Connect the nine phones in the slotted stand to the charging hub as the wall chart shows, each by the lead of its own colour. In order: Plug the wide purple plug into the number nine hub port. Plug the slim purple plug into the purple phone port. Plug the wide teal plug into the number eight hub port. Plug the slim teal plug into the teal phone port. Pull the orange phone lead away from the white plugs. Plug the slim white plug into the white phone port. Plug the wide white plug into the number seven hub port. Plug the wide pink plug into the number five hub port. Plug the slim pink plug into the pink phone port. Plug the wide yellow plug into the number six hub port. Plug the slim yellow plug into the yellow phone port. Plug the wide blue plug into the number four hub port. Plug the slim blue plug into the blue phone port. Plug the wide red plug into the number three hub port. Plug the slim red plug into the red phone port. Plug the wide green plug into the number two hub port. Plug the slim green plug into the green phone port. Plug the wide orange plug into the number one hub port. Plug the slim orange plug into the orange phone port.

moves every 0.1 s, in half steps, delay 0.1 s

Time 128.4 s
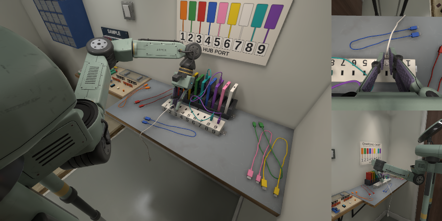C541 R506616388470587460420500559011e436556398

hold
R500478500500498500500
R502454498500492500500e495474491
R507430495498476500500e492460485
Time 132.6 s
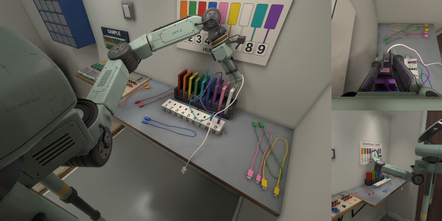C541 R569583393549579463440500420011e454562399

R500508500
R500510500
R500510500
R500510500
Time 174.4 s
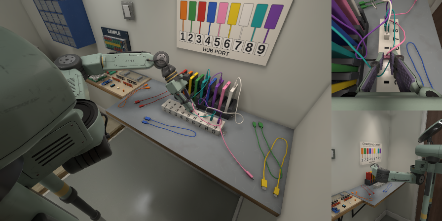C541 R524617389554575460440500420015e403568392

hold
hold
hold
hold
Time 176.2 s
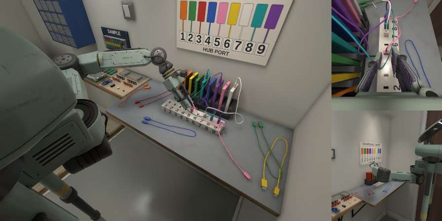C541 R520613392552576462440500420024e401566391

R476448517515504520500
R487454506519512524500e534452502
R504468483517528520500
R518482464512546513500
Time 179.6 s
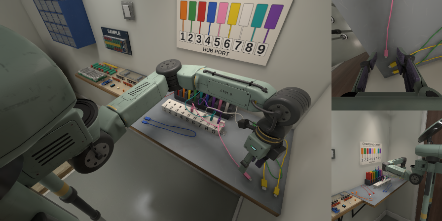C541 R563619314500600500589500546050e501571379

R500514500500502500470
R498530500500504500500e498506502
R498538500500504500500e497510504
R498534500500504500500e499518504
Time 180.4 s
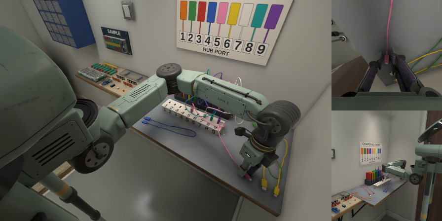C541 R562628314500600500590500543020e501575380

hold
R500500500500500500490
hold
hold
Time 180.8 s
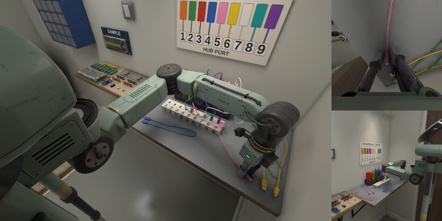C541 R562629314500600500590500543016e501576380

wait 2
R500502500
R500506500
R500508500
R500510500
hold
R500506500
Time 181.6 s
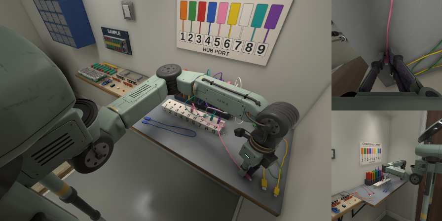C541 R562629314500600500590500543012e501576380

hold
hold
R500484500502494502500
R498462502504484501500
R491446511506466503500
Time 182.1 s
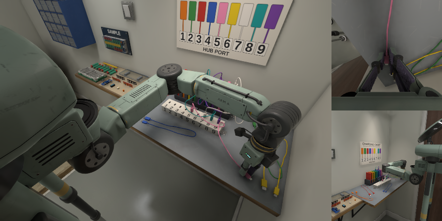C541 R562627314499600501589500546012e501575380

R483440524511450507500e495450495
R467442544512436513500e474418501
R451444563512426517500e453412512
R443446574510420517500e446436519
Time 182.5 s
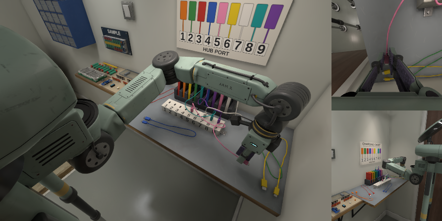C541 R557615322491599507564500577012e498564379

R441448576508418519500e442454523
R441452578507418521500e439464526
R441454576503420522500e433470527
R441460576499422522500e429476527
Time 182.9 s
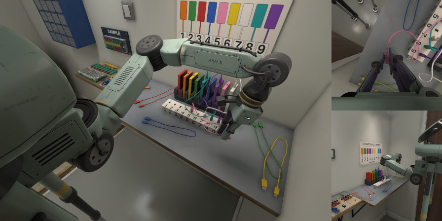C541 R544603338475597502508500600012e486552384

R443468574497424521500e427494531
R454490564494428519500e437510530
R470516548492434517500
R488544532490438517500
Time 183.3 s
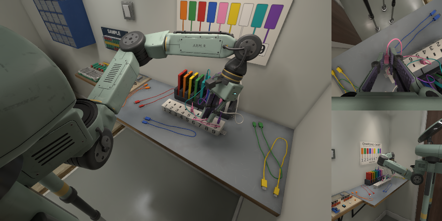C541 R534599352466592482455501589012e471550391

R501564522490440515500
R508572517493452511500e480538519
R512568515495466505500e488532514
R512556515496480502500
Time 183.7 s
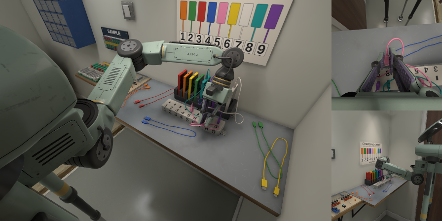C541 R534612357468587463424499565012e465558395

R512540515
R512520515500498500500e506504499
R510502515e505488495
R510488515e505484493
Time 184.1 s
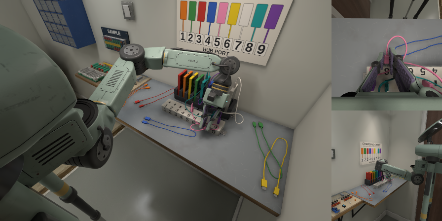C541 R536619360470586459420500560012e465562397

R512486515502500498500e505490495
R512486517e508496497
R510490515e508496497
R507494509
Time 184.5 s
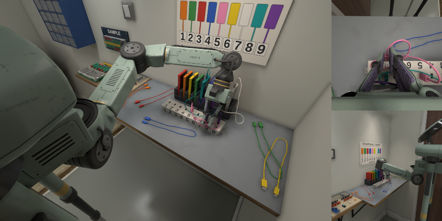C541 R539616363470587460420500560012e467560395

R504498503500500500494
hold
hold
hold
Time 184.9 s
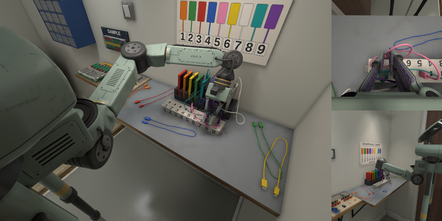C541 R539616364470587460420500560012e468560395

hold
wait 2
R500478500500496500500
R500456500500490500500
R500436500498476500500
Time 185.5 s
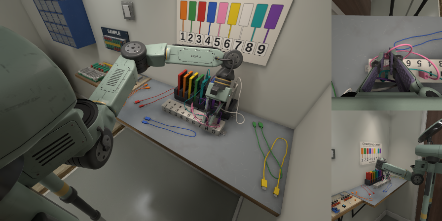C541 R539615364471587459419500559011e467559395

R502422502496458502500
R509406507494444503500e460480503
R516394514492434503500e459496507
R523392523490428501500e463510511
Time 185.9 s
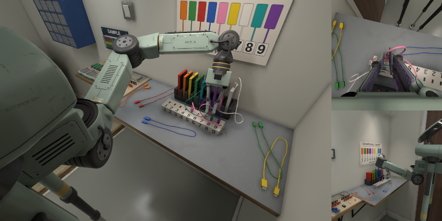C541 R540598364483586451406500533012e461553395

R530394532490422499500e465510510
R540404547490420499500e470504506
R548420562492420497500e478500503
R555442570492426497500e488502502
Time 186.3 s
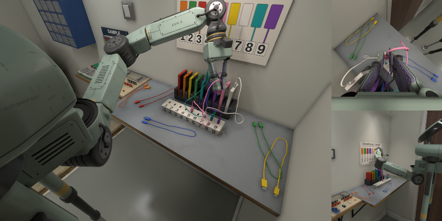C541 R548574373516582445404500472012e453554397

R560458575493432495500e498508502
R555476570495442495500e500506502
R548494560497450494500
R538520548499462496500
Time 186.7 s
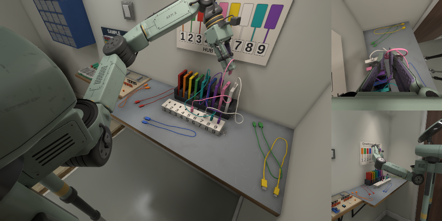C541 R558566386540579453424499435011e453555397

R529546537500474498500
R519564526500484498500
R510564515
R505552507e491522507
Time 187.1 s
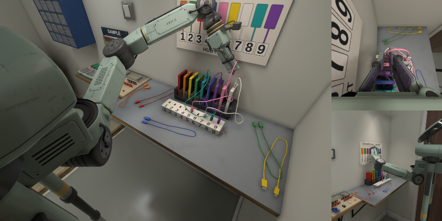C541 R565574395550578462440500420011e452558398

R502536504
R500516502
hold
R500500500
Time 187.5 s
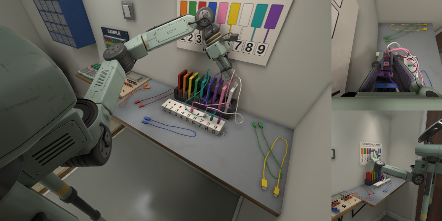C541 R565582396551577462440500420011e450562399

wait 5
R498502502
R495502505
R493504507
R493504505
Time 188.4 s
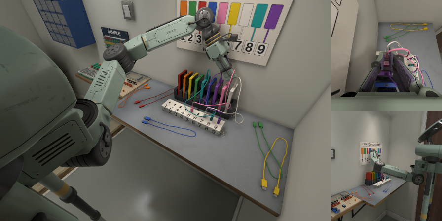C541 R565582396551578462440500420011e450562399

R493506505
R495506505
R497508504
R498508502
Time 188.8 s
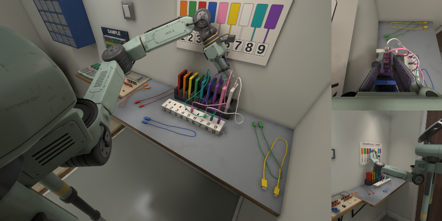C541 R563583397551577462440500420011e448563400

R498508500
R500510500
R500510500
R500510500
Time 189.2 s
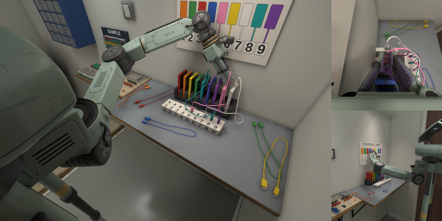C541 R563585398551578463440500420011e448564400

R500510500
R500516500
R500520500
R500524502
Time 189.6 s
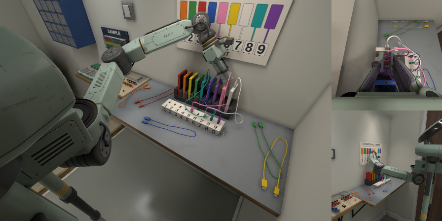C541 R563585398552577462440501420011e447565400

R500526500
R502502500500500502500
hold
hold
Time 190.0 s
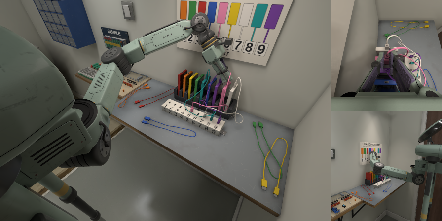C541 R563586398552577462441501420012e447566400

hold
hold
hold
R500502500500500502500
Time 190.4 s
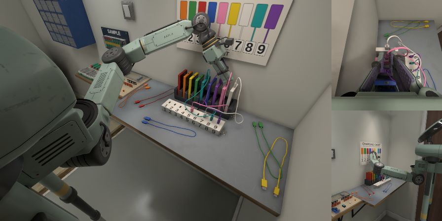C541 R563586398552577462440501420011e447565400

R500504500
R500508500
R500512500
R500516500
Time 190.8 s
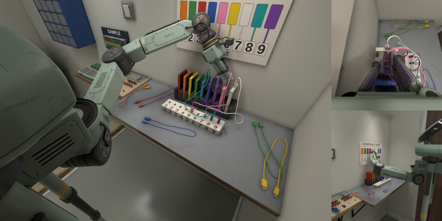C541 R563586398551577463441501420011e448565400

R500520500
R500522500
hold
hold
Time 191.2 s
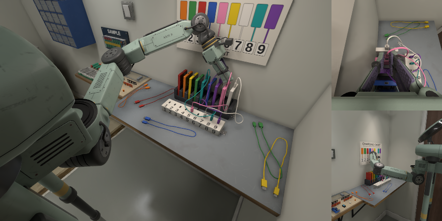C541 R563586398553576462441501420011e447566401

R500522500
hold
hold
R502506500
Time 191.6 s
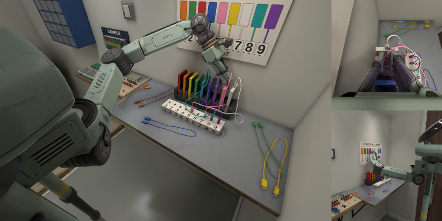C541 R563586398553576462441501419012e447566401

R502492500501502506500
R507482495505502511500
R511476491510500515500
R511480491514500518500
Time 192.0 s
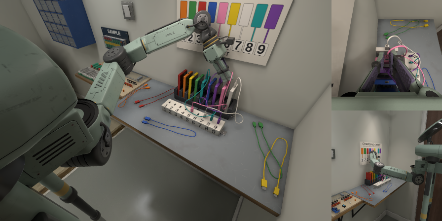C541 R563585397549579463440500420011e450564400

R511488493512500519500e538454481
R507496495507500511500
hold
hold
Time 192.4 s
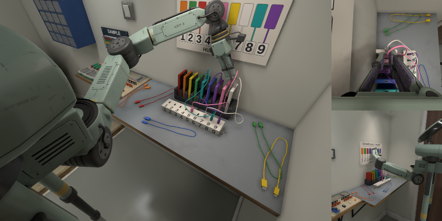C541 R566582396539587470440499420011e457555396

hold
hold
hold
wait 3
R498500502502500502500
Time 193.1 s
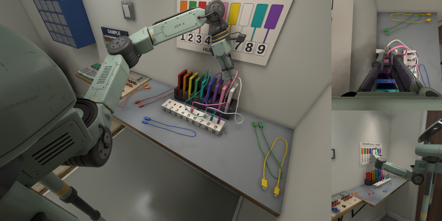C541 R565582396539587470440499420011e457555397

R495502505502500504500
R493504505505500505500
R493506505505500505500
R493506505505500505500
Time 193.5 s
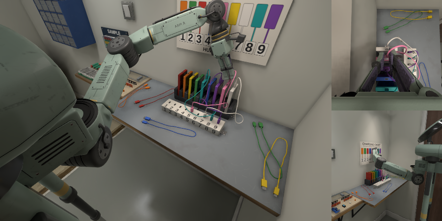C541 R564582397537589472440500420011e457554396

R495506505505500505500
R496506502505500505500
R498508500
R498508500
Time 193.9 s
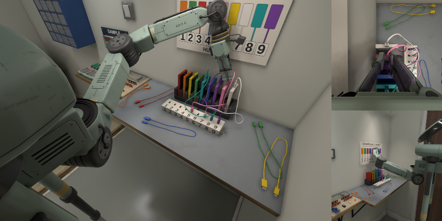C541 R563584397533591475440500420011e458553396

R498508502
R500510502
R500510500
R500510498
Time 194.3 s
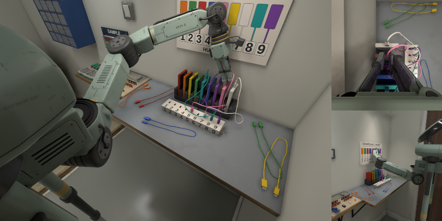C541 R563585398533591475440500420012e457554396

R500512500
R500514500
R500518500
R500518500
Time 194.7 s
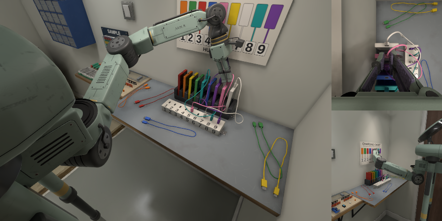C541 R563586397534591475440501420011e457555396

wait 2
R502518500
R502520500
R500522500
hold
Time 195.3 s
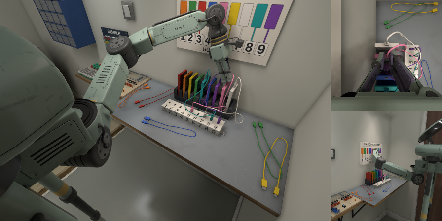C541 R563586397534591475440501420011e456555397

hold
R502502500500500500500
R502502500500500502500
hold
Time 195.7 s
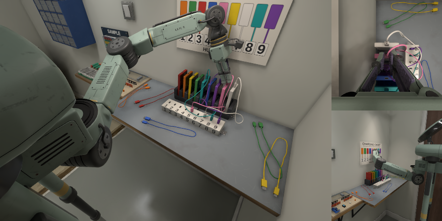C541 R563587397534591475440500420011e456556397

hold
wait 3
R500500500500500500510
R500500500500500500509
hold
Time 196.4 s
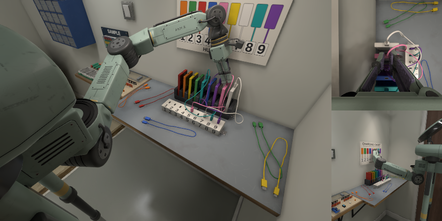C541 R563587397533591475440500420012e457555397

hold
R498498502
R489480509
R478460515500500502500
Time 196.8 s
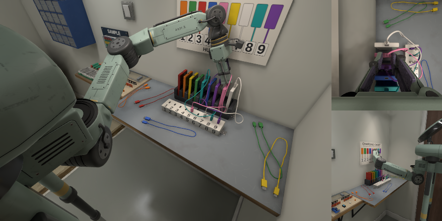C541 R563587398533591475440500420021e457555397

R470442514503500506500
R469436510507502509500
R476438501510506513500e515450476
R484448488510514515500
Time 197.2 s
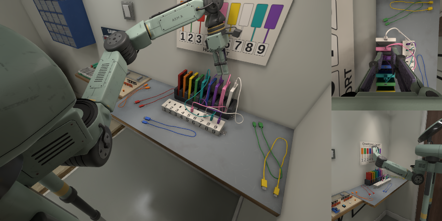C541 R557576400530593477440500420021e456550395

R496466470509534511500
R507486457507552507500
R513498442507568505500
R516502433507578505500e558502483
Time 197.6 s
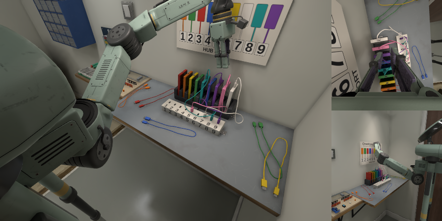C541 R556568395518596478423500436021e463544391

R516506433509582505500e556500479
R516510433512582502500e552502479
R516516435512582500500e544506482
R516520437512584498500e540508485
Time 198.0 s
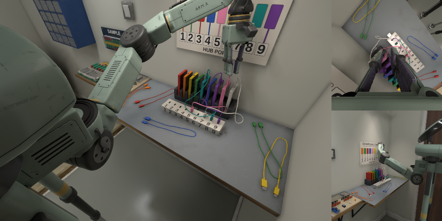C541 R559569381502598479400500491021e475545387

R517526439512584497500e535512490
R514534438510584497500e533518492
R515536440504582498500e531520492
R515538440502584498500e533524492
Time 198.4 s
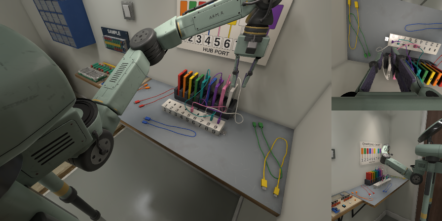C541 R562575367494599489414500550021e483547384

R515540440500584500500e533526490
R515540440498584500500e532504482
R515540440498584502500e530502480
R513536442500582500500e532516484
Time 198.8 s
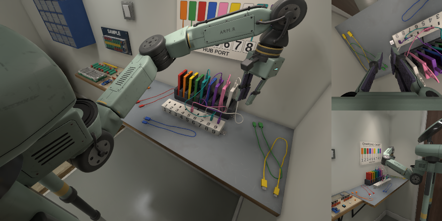C541 R566584354489599495460500592021e490551381

R515538440500582500500e534522484
R517540439498584498500e526502481
R515540440498584496500e520500483
R515538442497582494500e521514487
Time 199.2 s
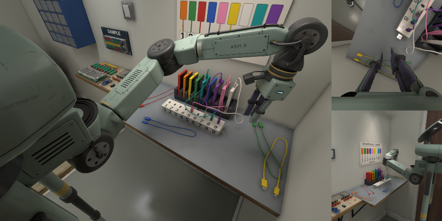C541 R569592341488599502521500598021e497553377

R515538442497582494500e525526489
R517540439495584495529e527530489
R515540440496582497500e527532489
R515540440494582497500e527532487
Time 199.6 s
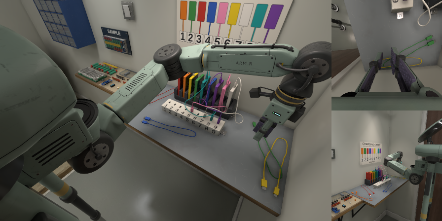C541 R572600329494600506574500567021e502557374

R515538442494582497500e526532485
R515538442494582497500e528534482
R514536448494576499500e522532485
R511536458496568501500e518526486
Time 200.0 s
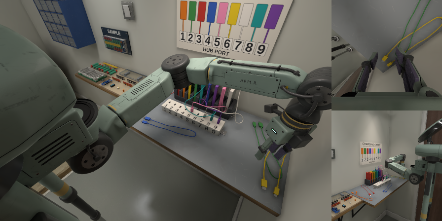C541 R575609316499600503599500512049e508564371

R506536471496558501500
R504530481496548501500
R503524490496534501500
R501516496498520498500
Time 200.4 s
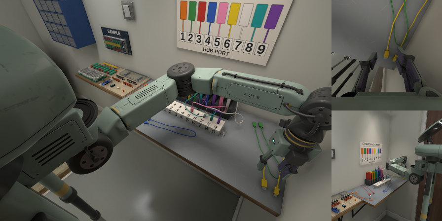C541 R577616309499600501595501468050e511570368

R500508500500510498500
R500502500
hold
hold
